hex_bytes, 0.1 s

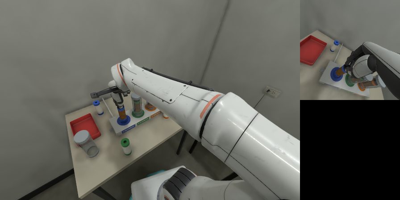R -164 427 444, -4 100 7, -48 -8 88, 5, tips 22 53 176, 34 79 178, 9 81 179, -14 59 81, -31 59 73. Camera 609, 0 67 75, 100 0 0

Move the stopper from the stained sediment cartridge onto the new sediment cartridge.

8018047CF8058007F3FFF8018187F47FC7ED7F17F87F57EA80280D7F9800800800
